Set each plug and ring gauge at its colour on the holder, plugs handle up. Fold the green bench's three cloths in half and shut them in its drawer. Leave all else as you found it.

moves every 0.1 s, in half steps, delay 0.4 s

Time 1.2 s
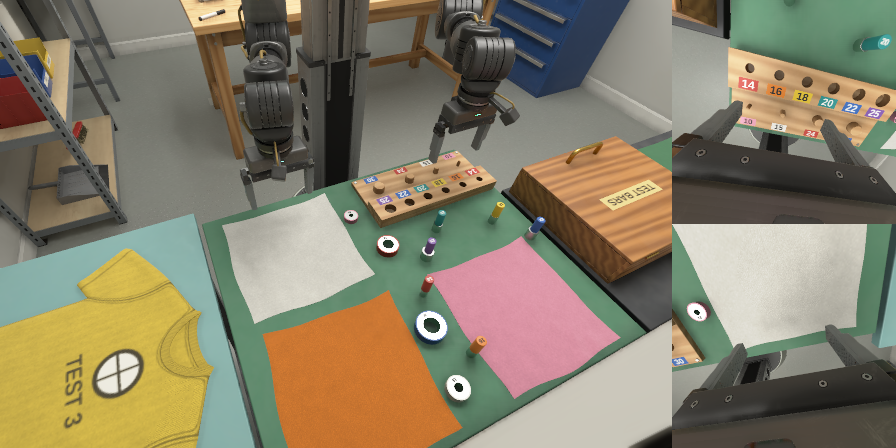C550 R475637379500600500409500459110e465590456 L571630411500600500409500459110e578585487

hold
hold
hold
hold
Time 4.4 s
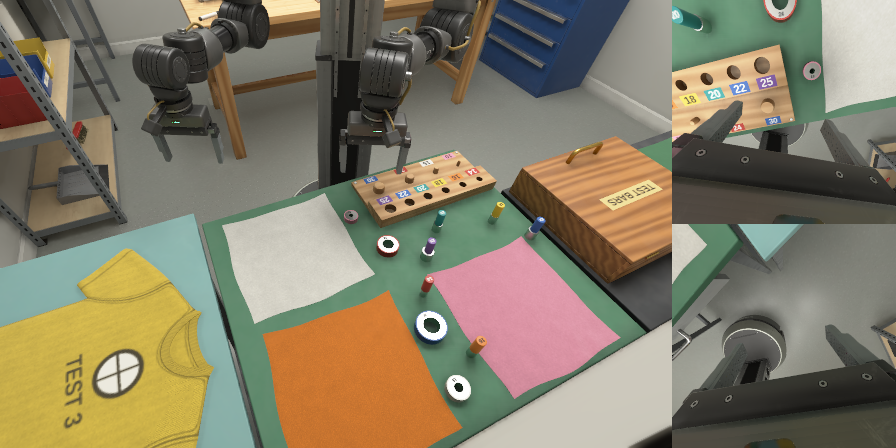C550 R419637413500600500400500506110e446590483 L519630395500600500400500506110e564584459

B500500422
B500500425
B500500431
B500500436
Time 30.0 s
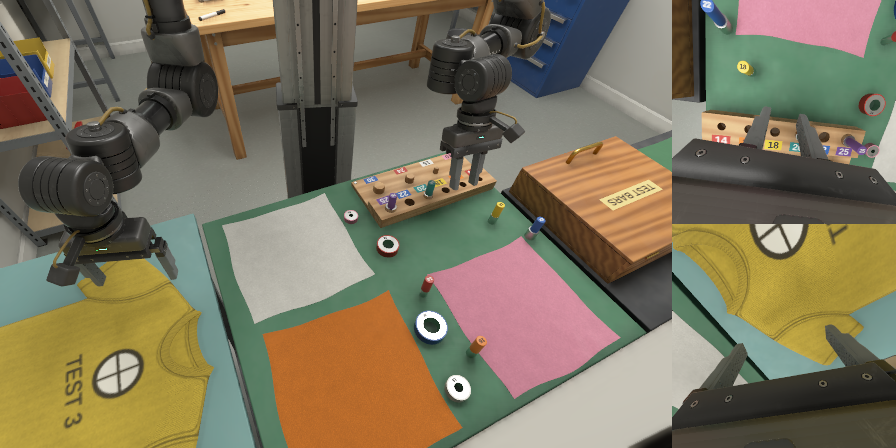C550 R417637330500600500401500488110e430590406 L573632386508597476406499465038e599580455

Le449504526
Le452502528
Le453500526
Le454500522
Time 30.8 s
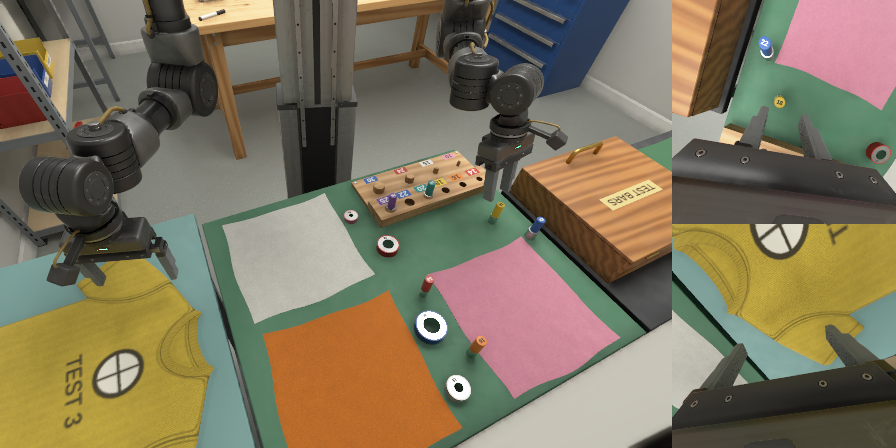C550 R417637330500600500401500488110e430590406 L589633382514597479417500444043e570585464

Le458500505
L500500500
L509512497500496500500e457504488
L522530489500492500500e456508472
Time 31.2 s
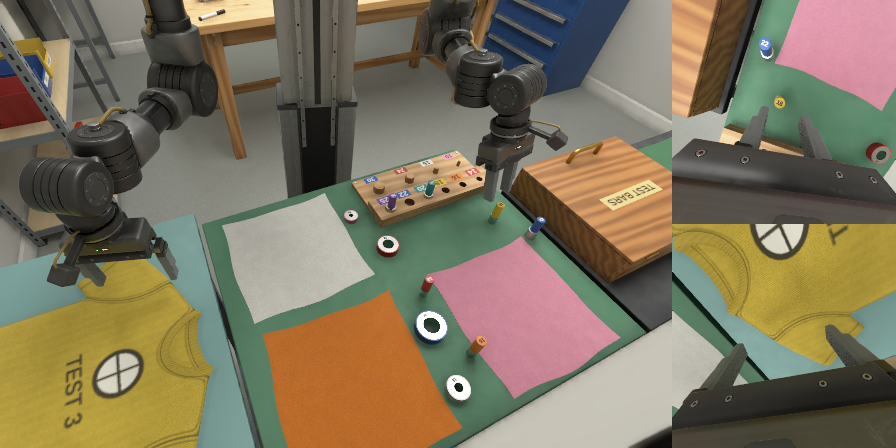C550 R417637330500600500401500488110e430590406 L589634381514597479417500444043e564585466

L522544489499492502500e465508469
L513546492e475506476
L503540495e480504484
L499528497e488502489
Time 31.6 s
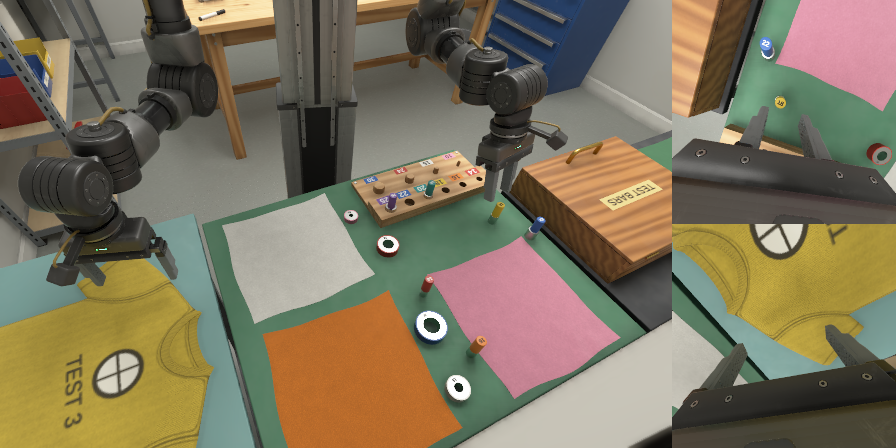C550 R417637330500600500401500488110e430590406 L590634381515597479417500443043e556585466

L500516500e498500496
L500506500e502500501
Le502500501
Le502500501
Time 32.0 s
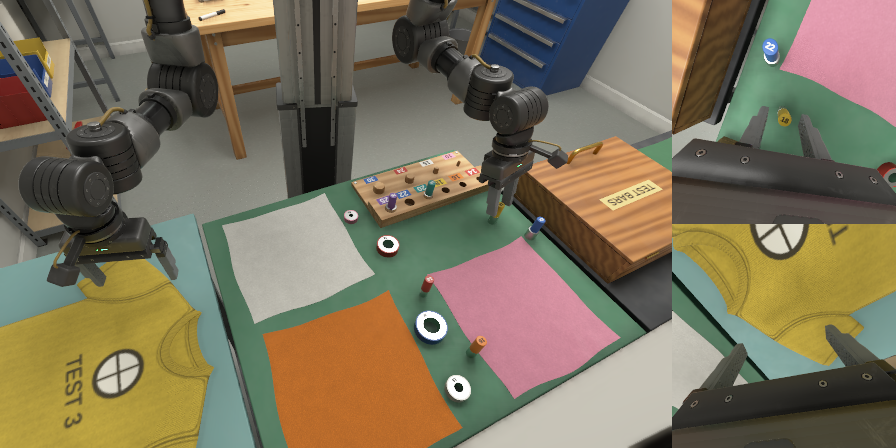C550 R417637330500600500401500488110e430590406 L593644379515597479420499441043e550586460

L500500500e500500500
Le500500500
L500500500500500500494
hold
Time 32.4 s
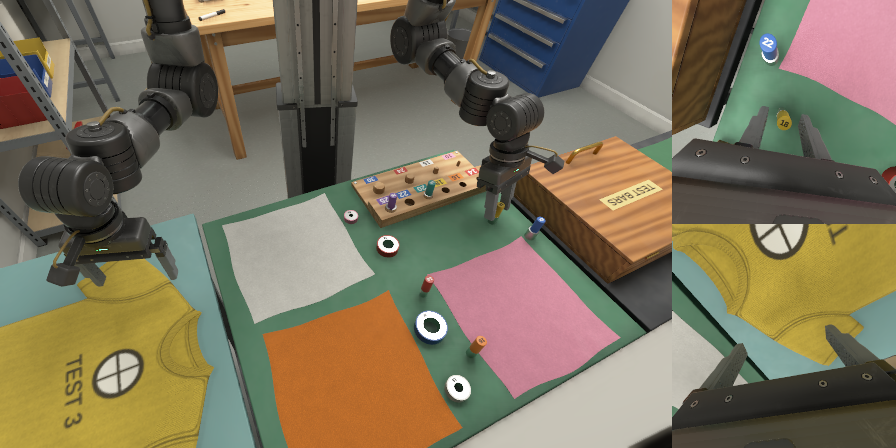C550 R417637330500600500401500488110e430590406 L593646379515597479420500441043e549586460

hold
hold
L500500500500500500494
hold
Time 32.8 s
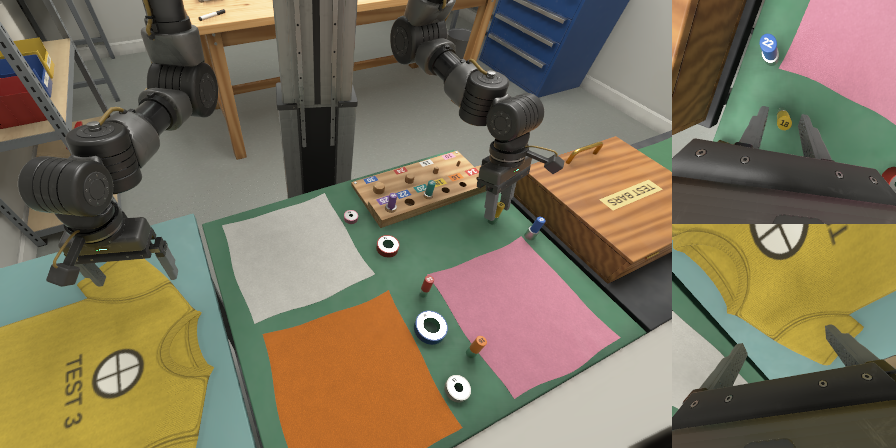C550 R417637330500600500401500488110e430590406 L593646379515597479419500441042e549586460

L500500500500500500494
hold
L500500500500500500494
hold
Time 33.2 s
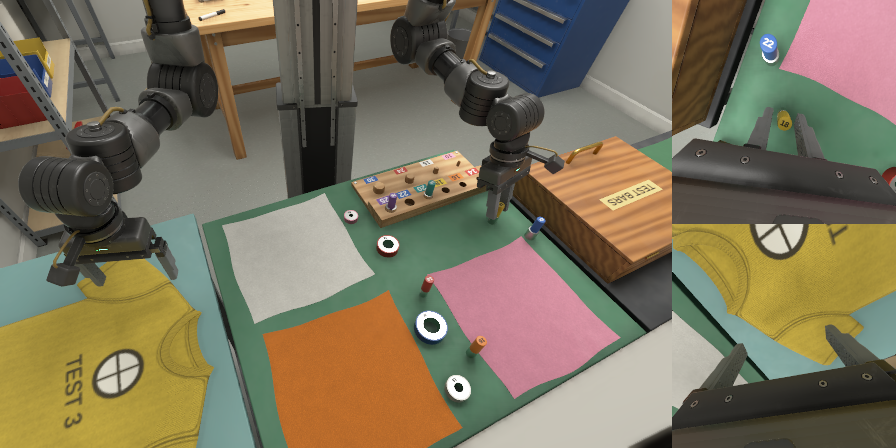C550 R417637330500600500401500488110e430590406 L593646379515597479419500441031e549586460

L500500500500500500494
hold
L500500500500500500494
hold
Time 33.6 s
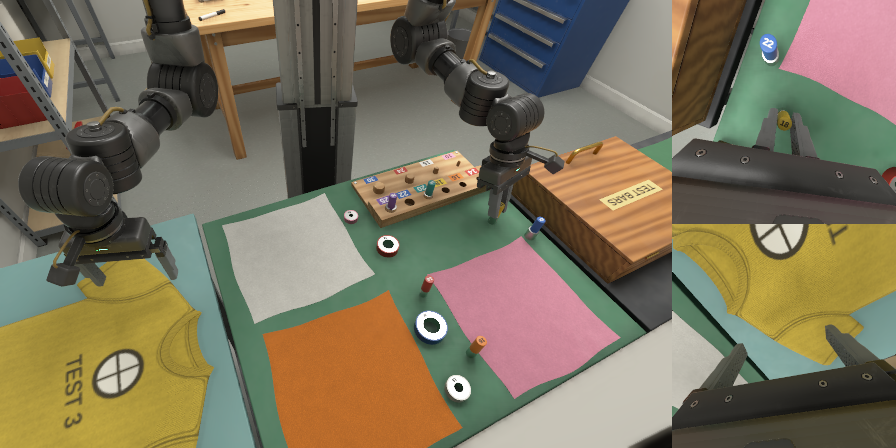C550 R417637330500600500401500488110e430590406 L593646379515597479419500441019e549586460

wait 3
Le529498515
Le548496523
L502500501500500500500e547496520
Le535498512
Le542498509
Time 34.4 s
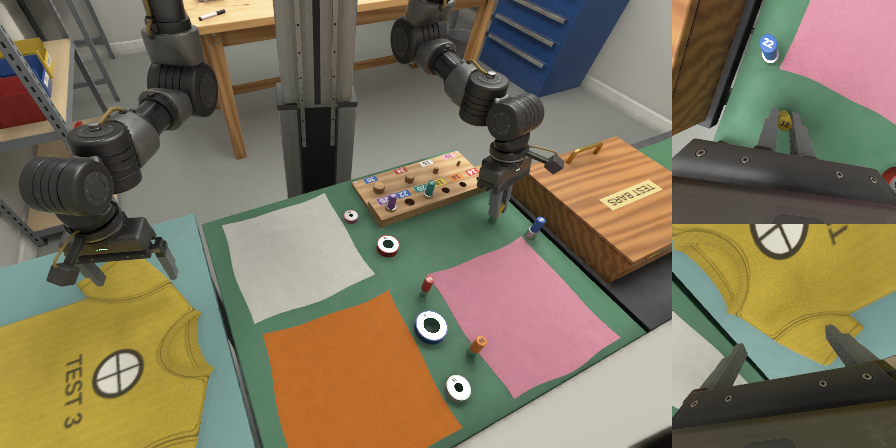C550 R417637330500600500401500488110e430590406 L593646379515597479419500441016e549586460

Le549496509
L500498500500500500500e548496504
L500500500e550494500
Le554494498
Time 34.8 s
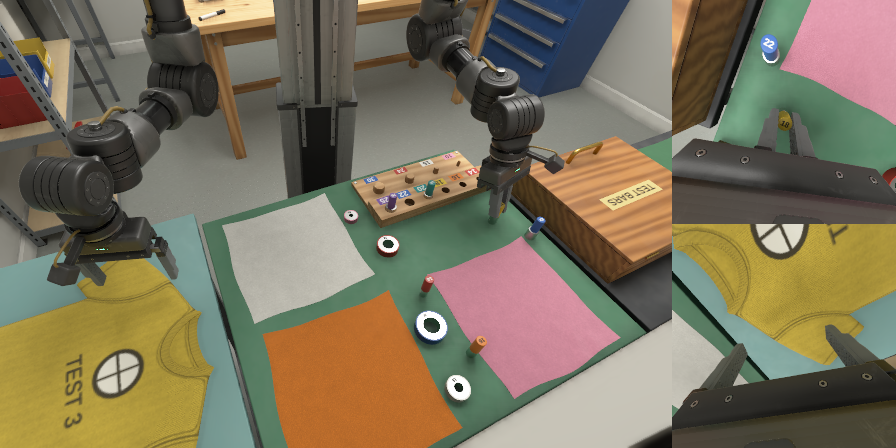C550 R417637330500600500401500488110e430590406 L593646379515597479420500440016e560586464

Le558492493
Le562490491
Le569486487
Le574482483
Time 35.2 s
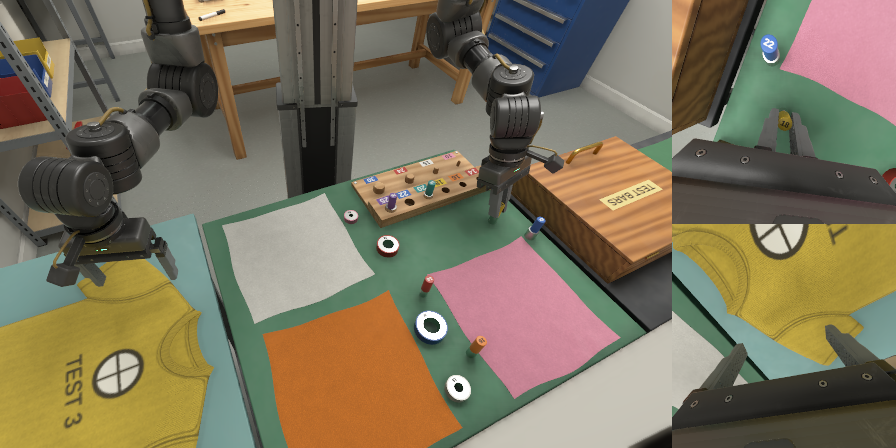C550 R417637330500600500401500488110e430590406 L593646379516597479420500440016e572584465

Le578478478
Le581474473
Le583470467
Le582466461
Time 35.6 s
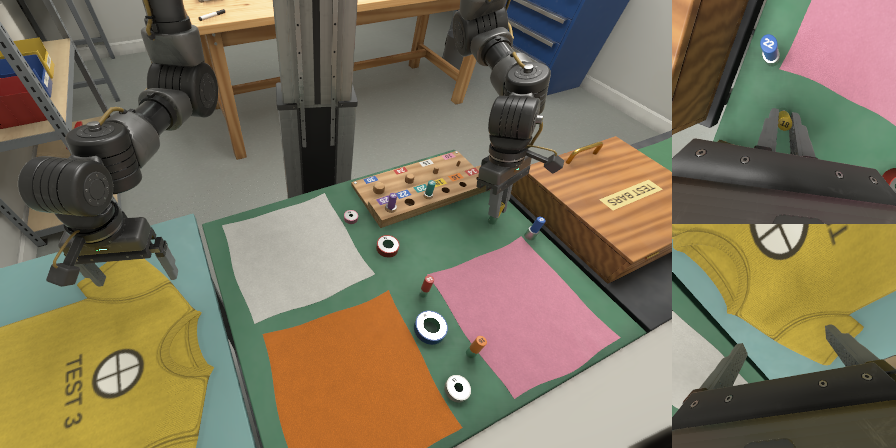C550 R417637330500600500401500488110e430590406 L593646379516596479420500440016e591580463

L498500499e579462455
L500498500e574462451
L499486502e552472458
L498472503e522488474
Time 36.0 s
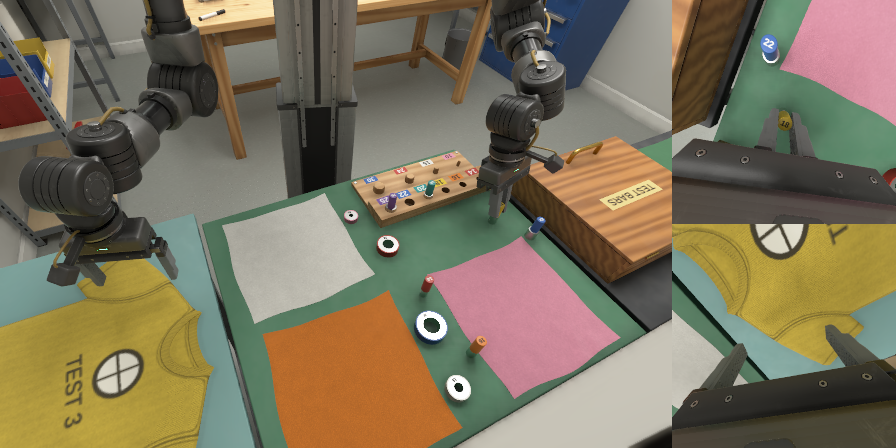C550 R417637330500600500401500488110e430590406 L593646379516597479420500440016e604576459

L493460507e499504480
L487454508500504500500e499506470
L478464514500516500500e511496473
L467482521501526498500e520486489
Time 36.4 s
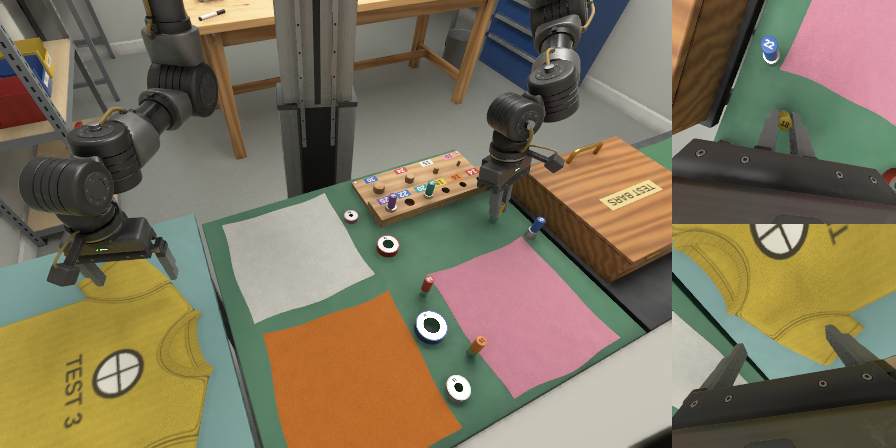C550 R417637330500600500401500488110e430590406 L593644379516597479420500440016e620568449

L456496526501532498500e513486509
L452498528500534500500e504492527
L450498531499534502500e496494541
L448498530499534502500e498492542
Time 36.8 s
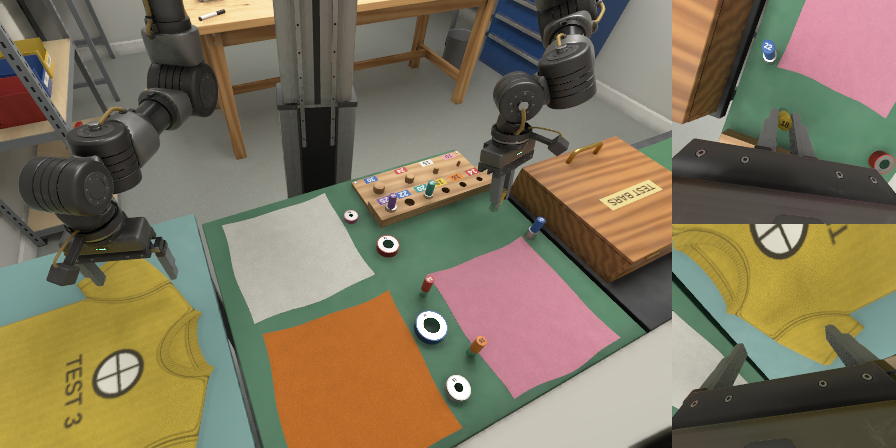C550 R417637330500600500401500488110e430590406 L590636381514596478417500444016e621568445

L449498528500534500500e498490542
L456500526500532500500e498488542
L464504529499522502500e494488552
L473506530499510502500e489490555
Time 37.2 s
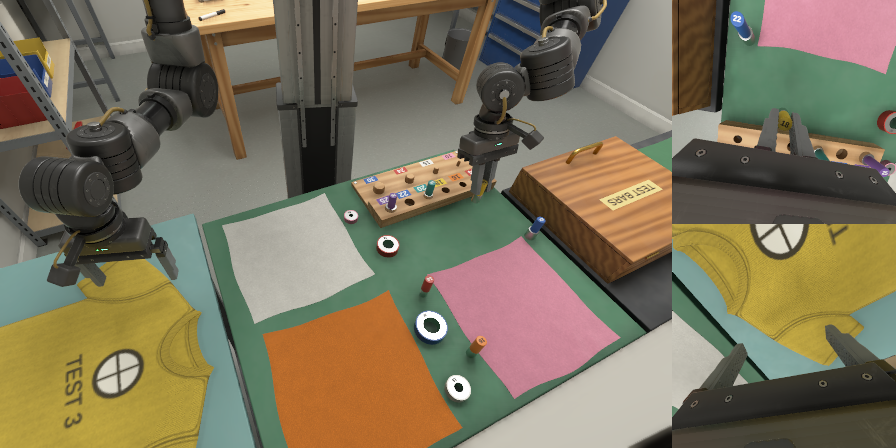C550 R417637330500600500401500488110e430590406 L581636387509597476406500465016e622566450

L483506525498504499500e489492545
L492504519e489496531
L500504510
hold
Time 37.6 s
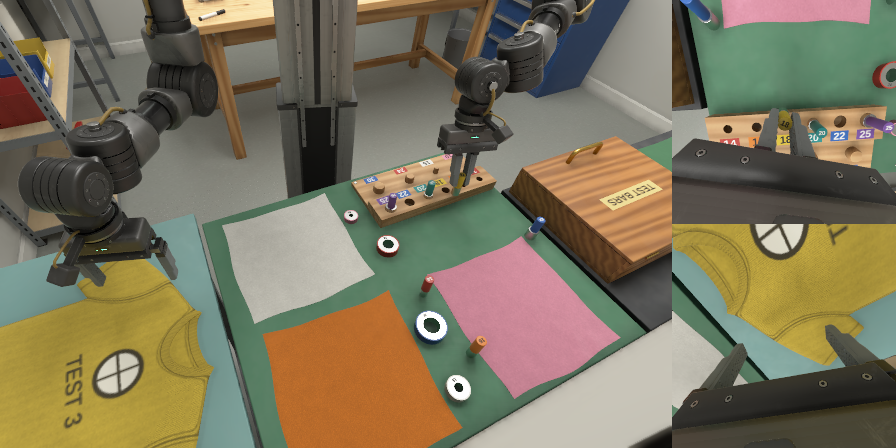C550 R417637330500600500401500488110e430590406 L571637393504597475401500486016e620564459

L501500498
hold
hold
L499500502
